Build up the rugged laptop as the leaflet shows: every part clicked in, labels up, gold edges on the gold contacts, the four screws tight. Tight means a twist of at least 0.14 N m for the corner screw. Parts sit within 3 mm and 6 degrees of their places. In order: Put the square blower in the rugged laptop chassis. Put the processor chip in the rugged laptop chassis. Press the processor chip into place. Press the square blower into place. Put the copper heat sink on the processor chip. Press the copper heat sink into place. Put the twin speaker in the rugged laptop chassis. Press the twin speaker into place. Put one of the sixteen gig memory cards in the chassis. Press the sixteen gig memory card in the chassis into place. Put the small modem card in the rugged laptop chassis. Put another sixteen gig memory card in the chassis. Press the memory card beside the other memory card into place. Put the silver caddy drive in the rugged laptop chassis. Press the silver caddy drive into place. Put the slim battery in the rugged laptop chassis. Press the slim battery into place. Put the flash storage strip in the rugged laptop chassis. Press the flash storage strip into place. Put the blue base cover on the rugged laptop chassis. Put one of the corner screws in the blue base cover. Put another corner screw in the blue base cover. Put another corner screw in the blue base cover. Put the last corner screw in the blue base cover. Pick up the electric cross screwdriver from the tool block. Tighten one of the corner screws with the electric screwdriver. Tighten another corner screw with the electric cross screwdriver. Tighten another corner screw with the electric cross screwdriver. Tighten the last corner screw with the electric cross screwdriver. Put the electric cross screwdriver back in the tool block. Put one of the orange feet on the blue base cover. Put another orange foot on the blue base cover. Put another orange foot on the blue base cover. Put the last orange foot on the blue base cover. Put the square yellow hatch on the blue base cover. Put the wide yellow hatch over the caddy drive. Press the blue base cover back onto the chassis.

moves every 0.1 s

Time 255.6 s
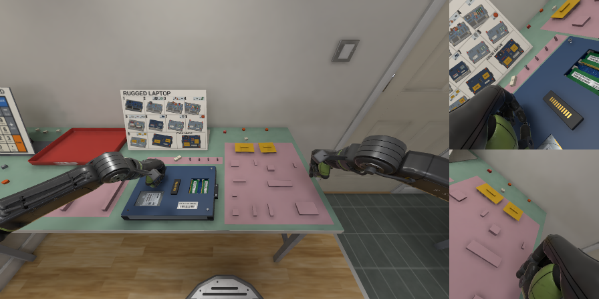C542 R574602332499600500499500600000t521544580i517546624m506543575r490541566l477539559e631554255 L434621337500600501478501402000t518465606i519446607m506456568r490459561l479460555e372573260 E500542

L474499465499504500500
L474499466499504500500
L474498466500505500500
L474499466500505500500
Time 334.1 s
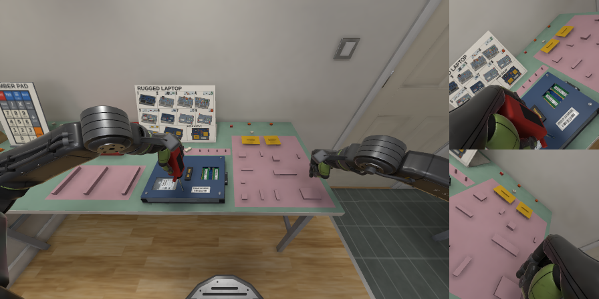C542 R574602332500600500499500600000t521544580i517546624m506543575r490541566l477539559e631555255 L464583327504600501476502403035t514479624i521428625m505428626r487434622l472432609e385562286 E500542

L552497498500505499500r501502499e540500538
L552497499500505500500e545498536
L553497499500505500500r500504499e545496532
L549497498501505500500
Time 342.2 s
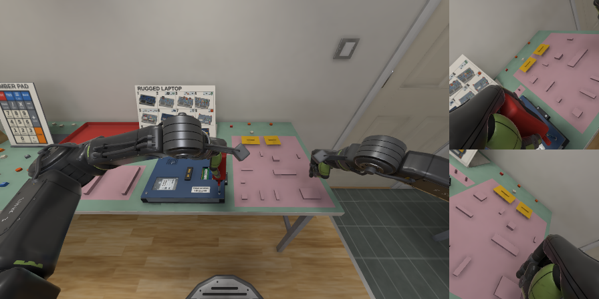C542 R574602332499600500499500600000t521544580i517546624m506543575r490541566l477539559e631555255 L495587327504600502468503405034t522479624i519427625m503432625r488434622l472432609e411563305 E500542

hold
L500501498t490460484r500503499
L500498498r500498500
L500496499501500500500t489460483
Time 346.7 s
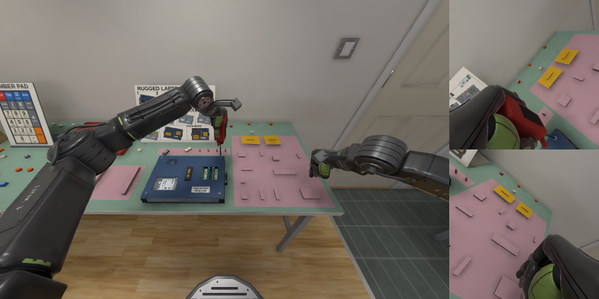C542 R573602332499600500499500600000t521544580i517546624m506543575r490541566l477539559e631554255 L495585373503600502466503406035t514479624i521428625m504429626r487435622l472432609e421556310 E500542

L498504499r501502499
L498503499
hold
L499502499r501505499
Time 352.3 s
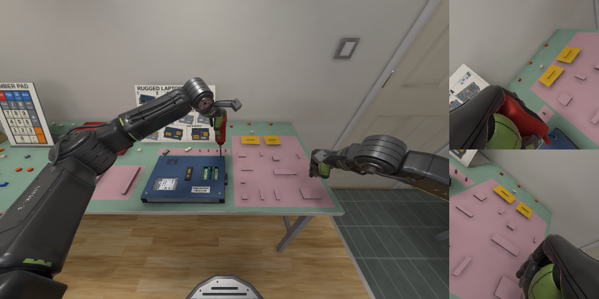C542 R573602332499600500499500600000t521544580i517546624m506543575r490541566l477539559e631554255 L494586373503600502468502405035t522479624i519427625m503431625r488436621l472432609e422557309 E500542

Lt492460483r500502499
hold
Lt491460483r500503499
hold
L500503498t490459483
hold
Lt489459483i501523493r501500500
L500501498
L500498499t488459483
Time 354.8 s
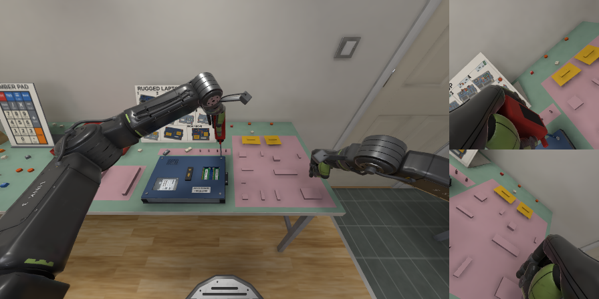C542 R573602332499600500499500600000t521544580i517546624m506543575r490541566l477539559e630554254 L494583373502600502491502400036t515479624i521427625m505429626r487435621l472432609e425554310 E500542

B504520500
B505527500
B506533500
B507538500
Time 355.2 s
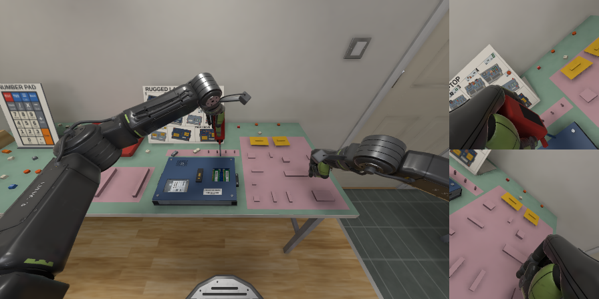C542 R573602332499600500499500600000t521544580i517546624m506543575r490541566l477539559e632554254 L494583373502600502491502400036t515479624i521427625m505429626r487435621l472432609e427554310 E500542

B508543500
B510548500
Lt502460484r501502500 B511553500
B511558499
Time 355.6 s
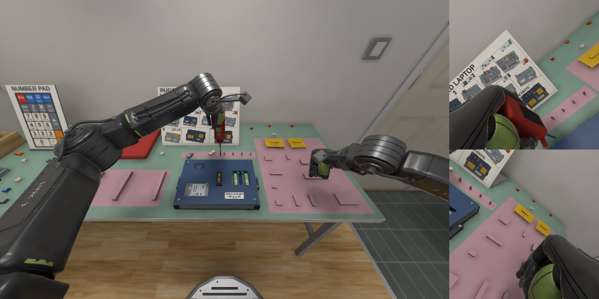C542 R573602332499600500499500600000t521544580i517546624m506543575r490541566l477539559e633554254 L494583373502600502491502400036t515479624i521427625m505429626r487435622l472432609e428554310 E500542

B511561499
B512564500
B513567500
B513569500
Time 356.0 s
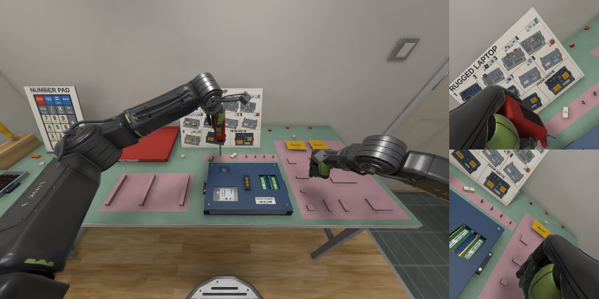C542 R573602332499600500499500600000t521544580i517546624m506543575r490541566l477539559e634554254 L494583373502600502491502400036t514479624i521427625m505429626r487434622l472432609e429554310 E500542

B513570500
B514572500
B514573500
Lt501460484r500502499 B514572500
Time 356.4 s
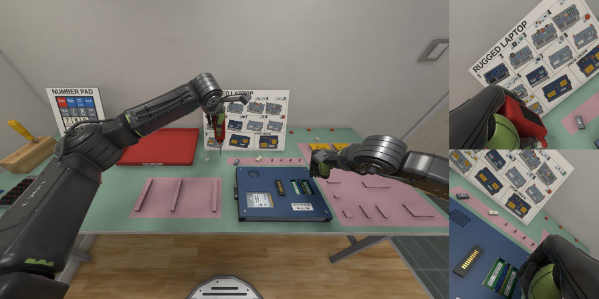C542 R573602332499600500499500600000t521544580i517546624m506543575r490541566l477539559e634554253 L494583373502600502491502400036t514479624i521427625m505429626r487434622l472432609e429554309 E500542

B514571500
B513569499
Li500521494r501505499 B513567499
B513565500
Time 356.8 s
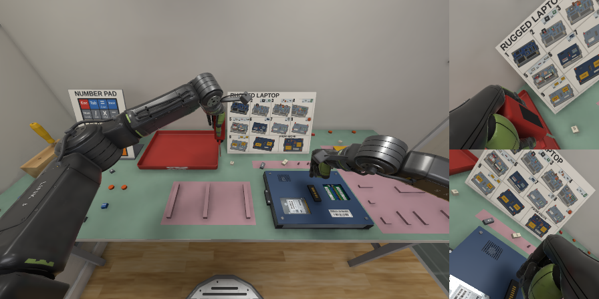C542 R574602332499600500499500600000t521544580i517546624m506543575r490541566l477539559e634554253 L495583373502600502491502400035t512479624i522428625m505428626r487434622l472432609e429554310 E500542

B512563500
B511559500
Lt504460484r501503499 B510554500
B509550500
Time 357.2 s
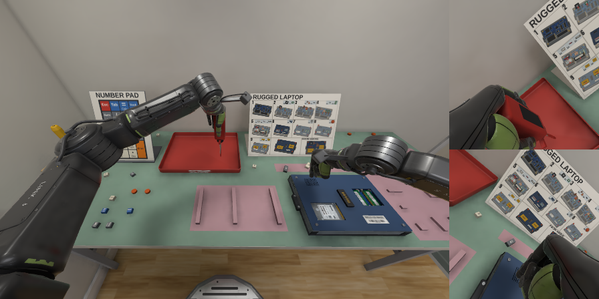C542 R574602332500600500499500600000t521544580i517546624m506543575r490541566l477539559e634554253 L495583373502600502491502400035t512479624i522428625m505428626r487434622l472432609e429554310 E500542

B509545500
Lr501505498 B508540500
B507534500
B505528500
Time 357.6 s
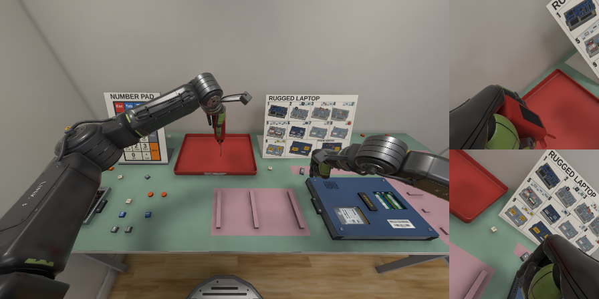C542 R574602332500600500499500600000t521544580i517546624m506543575r490541566l477539559e633554253 L495583373502600502491502400035t512479624i522428625m505428626r488434621l472432609e428554310 E500542

B504522500
B503515500
B502509500
hold
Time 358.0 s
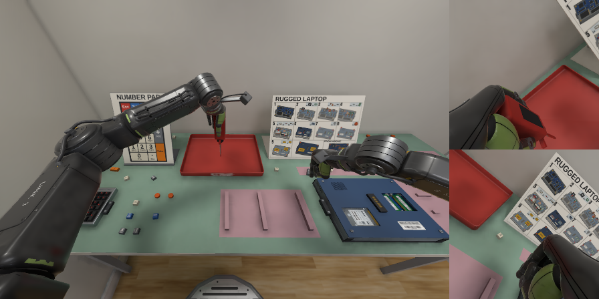C542 R574602332500600500499500600000t521544580i517546624m506543575r490541566l477539559e631554254 L495583373502600502491502400035t512479624i522428625m505428626r488434621l472432609e426554310 E500542

L501498499
hold
hold
hold
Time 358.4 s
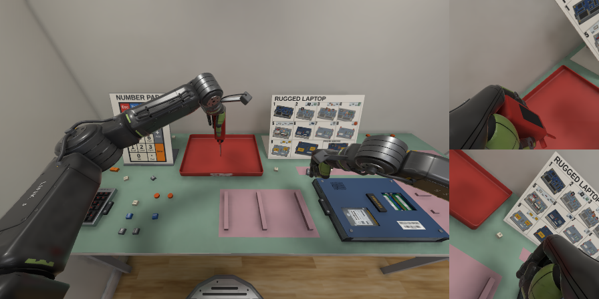C542 R573602332499600500499500600000t521544580i517546624m506543575r490541566l477539559e630554254 L495583373502600502491502400035t512479624i522428625m505428626r488434621l472432609e425554310 E500542

L476497496500493500500
L455496494500487500500t505460484
L444495493500484500500
L446495492500484500500
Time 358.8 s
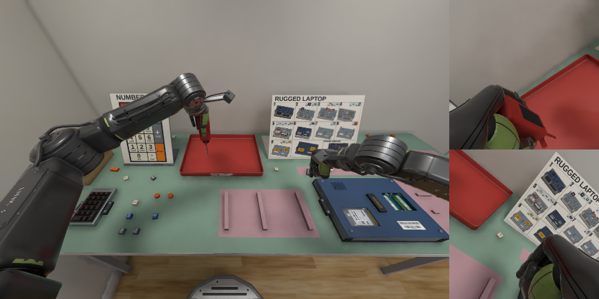C542 R573602332499600500499500600000t521544580i517546624m506543575r490541566l477539559e631554254 L477582371501600502509502400035t513479624i522428625m505428626r488434621l472432609e416555307 E500542

L447495493500484500500e468498486
L447495493500484500500e470496485
L447495493500484500500e471497484
L446495493500484500500
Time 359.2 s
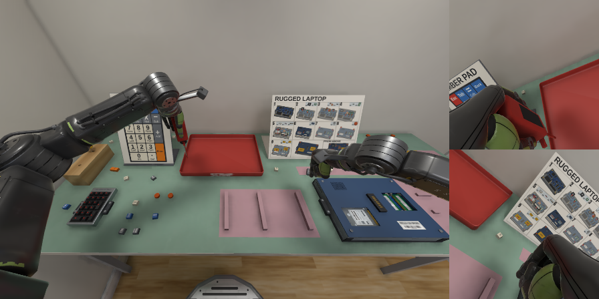C542 R574602332499600500499500600000t521544580i517546624m506543575r490541566l477539559e631554254 L454581368501600503533502405035t513479624i522428625m505428626r488434621l472432609e402554300 E500542

L447496492500484500500
L447495492500484500500
L447496493500484501500
L448495493500484501500
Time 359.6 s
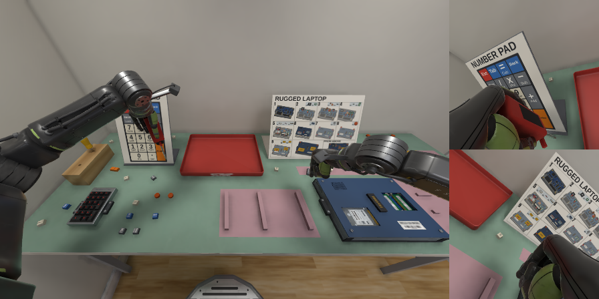C542 R574602332499600500499500600000t521544580i517546624m506543575r490541566l477539559e631554254 L432580365500600503554503416035t513479624i522428625m505428626r488434621l472432609e392555293 E500542

L448495493500484500500e481495483
L448496493500484500500
L447496493500484500500
L448496493500485500500
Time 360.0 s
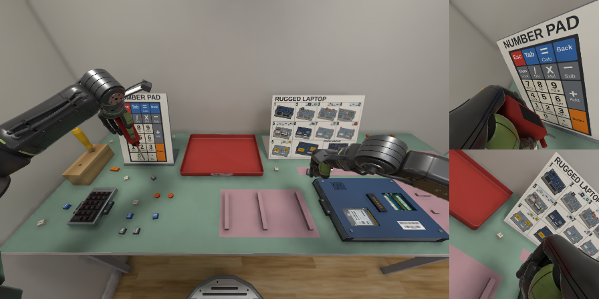C542 R574602332499600500499500600000t521544580i517546624m506543575r490541566l477539559e631554254 L409579363500600503573502431035t513479624i522428625m505428626r488434621l472432609e384554285 E500542

L448495493500484501500
L448495492500484501500
L448495492500484501500
L449495493500484500500e492496489
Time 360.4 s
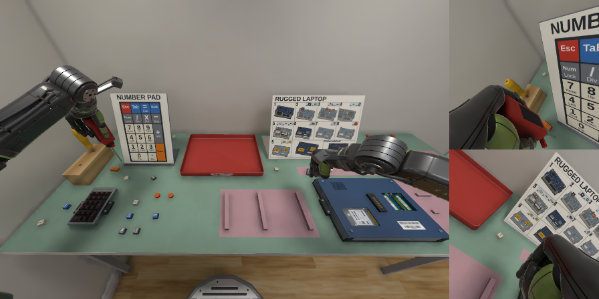C542 R574602332500600500499500600000t521544580i517546624m506543575r490541566l477539559e631554254 L386578360499600503587502451035t513479624i522428625m505428626r488434621l472432609e380554279 E500542

L449496493500484500500e495496491
L448495493500484501500e496497492
L448495493500485501500e498498497
L449494493500484501500t506460484r500504499e500495498
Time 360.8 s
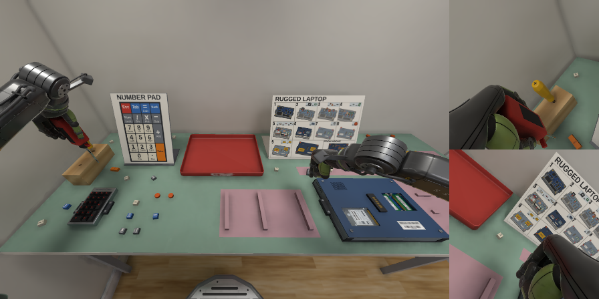C542 R574602332500600500499500600000t521544580i517546624m506543575r490541566l477539559e631554254 L363577357499600502596502472035t513479624i522428625m505428626r488434621l472432609e378552276 E500542

L449495493500484501500
L453495493500485501500
L471496495501491501500
L491497498
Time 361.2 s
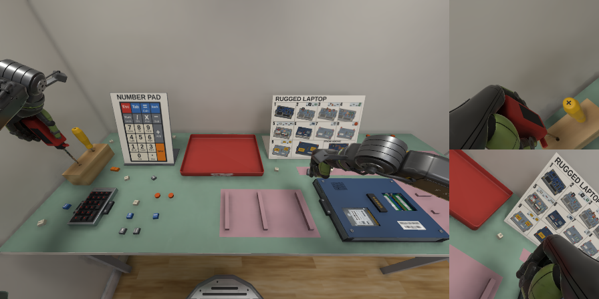C542 R574602332500600500499500600000t521544580i517546624m506543575r490541566l477539559e631554254 L347576355498600502599502489036t514479624i522428625m505428626r487435621l472432609e379550277 E500542

hold
L503497499500500500500
hold
hold
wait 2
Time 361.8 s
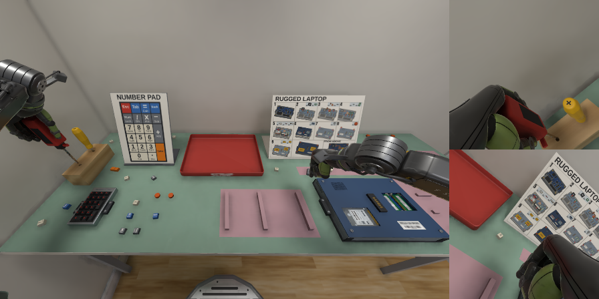C542 R574602332500600500499500600000t521544580i517546624m506543575r490541566l477539559e631554254 L347576355498600502599502489036t514479624i522428625m505428626r487435621l472432609e379551277 E500542

L502497499
L502496500
Lt504460484
L501497499
hold
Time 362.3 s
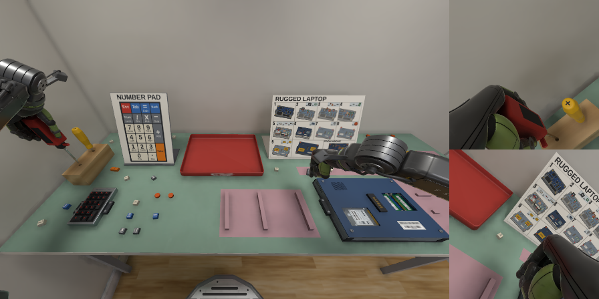C542 R574602332500600500499500600000t521544580i517546624m506543575r490541566l477539559e631554254 L348576355498600502599502489036t514479624i522428625m505428626r487435621l472432609e379550277 E500542

hold
L501501498
L502505498499500501500
L502506498
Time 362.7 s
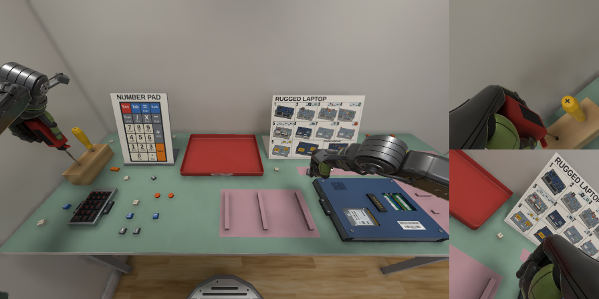C542 R574602332500600500499500600000t521544580i517546624m506543575r490541566l477539559e631554254 L348578355497600501599503489036t514479624i522428625m505428626r487435621l472432609e379551277 E500542

L501504499
L500503499
L501502499
L501501498
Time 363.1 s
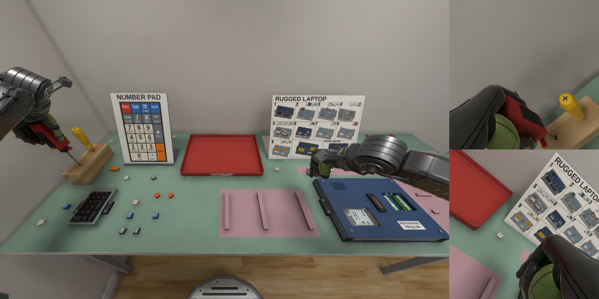C542 R574602332500600500499500600000t521544580i517546624m506543575r490541566l477539559e631554254 L348580355497600501599503489036t514479624i522428625m505428626r487435621l472432609e378552277 E500542

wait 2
L501497499
L501498499
L501507499
L501516499t503460483i498521493r501503500
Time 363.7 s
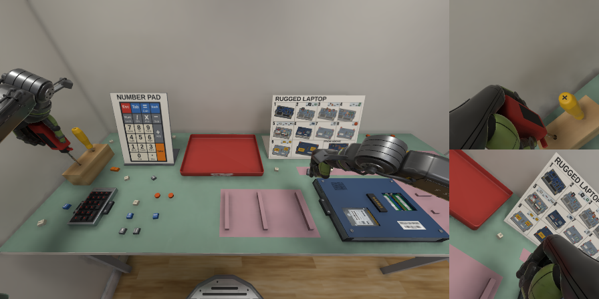C542 R574602332500600500499500600000t521544580i517546624m506543575r490541566l477539559e631554254 L348582355497600501599503489036t514479624i522428625m505428626r487435621l472432609e378553276 E500542

L500521499
L500520498
L501517498r501500500
L501514498
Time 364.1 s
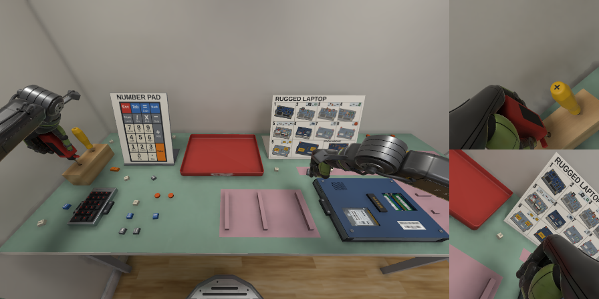C542 R574602332500600500499500600000t521544580i517546624m506543575r490541566l477539559e631554254 L348592355497600501599503489035t514479624i521428625m505428626r488434622l472432609e377557275 E500542

L501509499
L500506499t503460484r501503499
hold
L501502498
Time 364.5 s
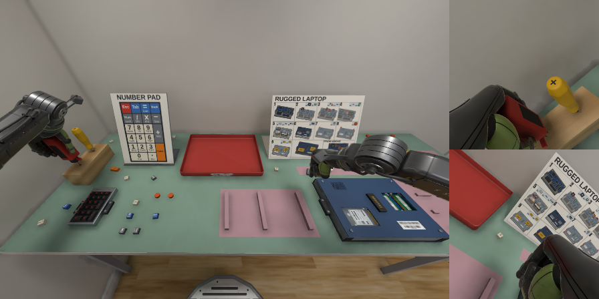C542 R574602332500600500499500600000t521544580i517546624m506543575r490541566l477539559e631554255 L348595355497600502599503489035t513479624i521428625m505428626r488434622l472432609e377558275 E500542

hold
hold
L500498499500500500500
hold
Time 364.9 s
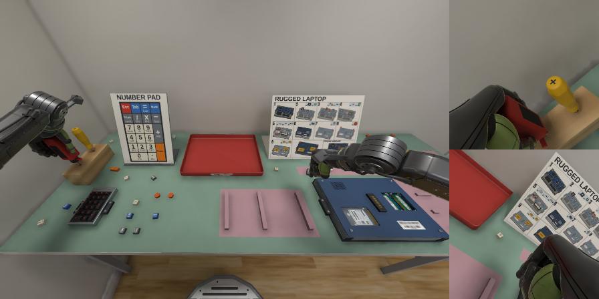C542 R574602332500600500499500600000t521544580i517546624m506543575r490541566l477539559e631554255 L348594355497600502599503489035t513479624i521428625m505428626r488434622l472432609e377558275 E500542

hold
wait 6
L500499499t501474493i500513497m500510497r500502499
L500501499t500496500i500502500m500502500r500501500
L501502499499500500500t500502500i500498500m500498500r500498500l500498500
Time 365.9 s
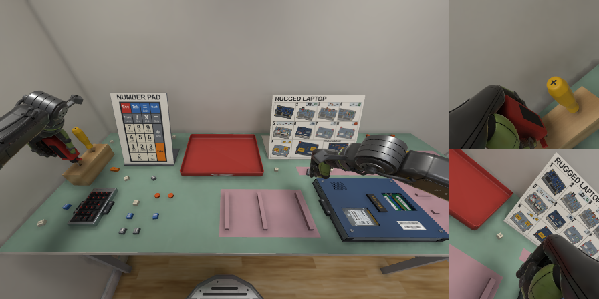C542 R574602332500600500499500600000t521544580i517546624m506543575r490541566l477539559e631554255 L348595355497600502599503489037t513480624i521427625m505428626r488434622l472432609e377558274 E500542

Lt500503500i499496500m500496500r500496500l500496500
Lt500508499i500492500m500493499r501493500l500488500
Lt501513500i500485500m500488499r501484500l501486500
Lt502512500i500485500m499492500r500486500
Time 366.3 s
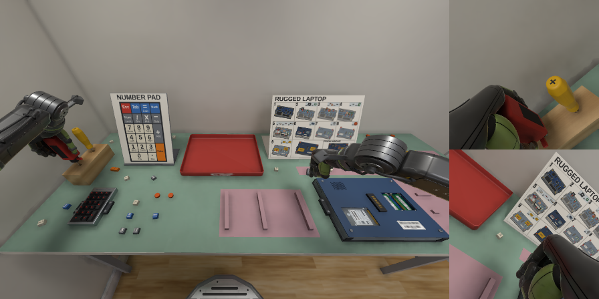C542 R574602332500600500499500600000t521544580i517546624m506543575r490541566l477539559e631554255 L348595355497600501599503490054t514488624i521418625m505420626r488425622l472421610e377558275 E500542

Lt501504500i500489499m499496499l500494500
Lt500498500i500494499l500497500
Lt500491500i500501500m500502499r500502500l500501500
Lt501484499i500509501m500504500
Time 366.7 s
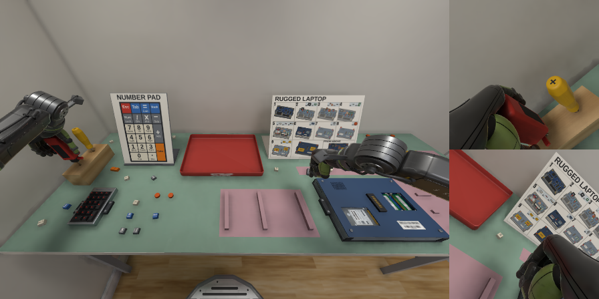C542 R574602332500600500499500600000t521544580i517546624m506543575r490541566l477539559e631554255 L348595355497600501599503490063t515490624i521407625m504416625r488417622l473415609e377558275 E500542

Lt502477498i500515501m500506500l500501500
L500501499
Lt500488499m500505500r500502500l500502500
L499500499t500493499i500500499m500502500r500504500l500505500
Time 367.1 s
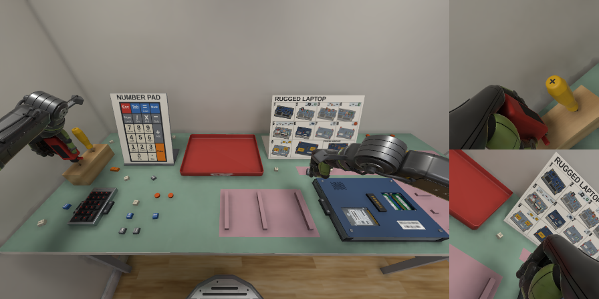C542 R574602332499600500499500600000t521544580i517546624m506543575r490541566l477539559e631554255 L348595355498600501599502489043t515480624i521421626m504423625r488419622l473417609e377558275 E500542

Lt500496499i500497500
Lt500498500i500496500m500499500
L500499499t500499500i500497500m500498500
Lt500499500i500498500
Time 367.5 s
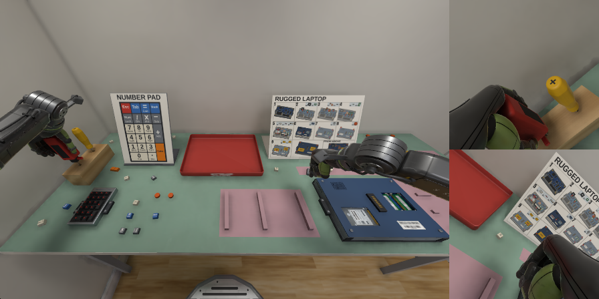C542 R574602332500600500499500600000t521544580i517546624m506543575r490541566l477539559e631554255 L348595355498600501599502489047t515482624i521417625m504423625r488422622l473421609e377558275 E500542

Lt500500499
L500497499t500501500i500499500
L500493499
L500486499
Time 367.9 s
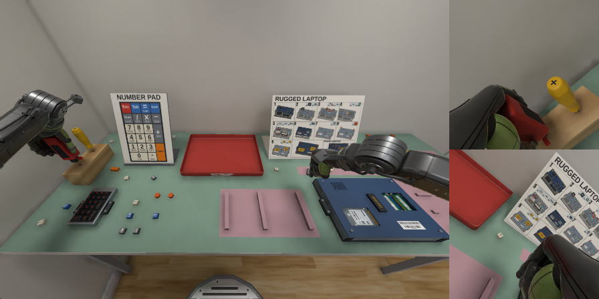C542 R574602332500600500499500600000t521544580i517546624m506543575r490541566l477539559e631554255 L348594355497600501599503489049t515483624i521416625m504422625r488422622l473421609e377558275 E500542

L501478499t500504500i500501500m500497500r499498500l500498500
L501471499t500506500m500495500r500494500l500493500
L501466500t500506500r500494500
L501463500
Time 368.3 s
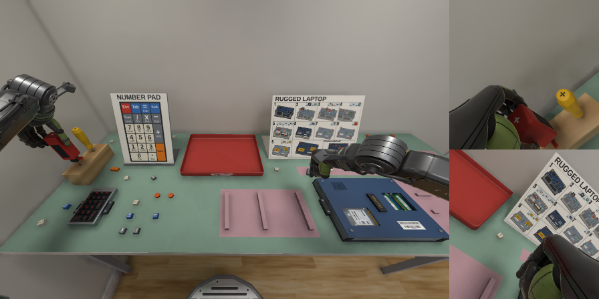C542 R574602332500600500499500600000t521544580i517546624m506543575r490541566l477539559e631554255 L348582355497600501599503489056t515488624i521416625m504418625r488418622l472415609e378554277 E500542

L501461500
L500467499
L500482498
hold
